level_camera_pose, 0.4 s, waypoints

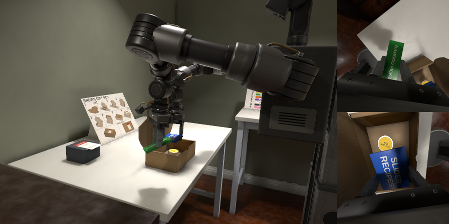R 30 343 1117, 0 100 0, 94 0 -33, 79. L -32 296 880, -3 100 -2, -35 0 94, 38. Base. Camera 476, 1 19 98, 100 -4 0
R507586529500600500594500467079 L492574470497600498465500594038 B500500500

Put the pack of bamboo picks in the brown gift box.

R505587527500600500590500457069 L495573474500600500467500594000
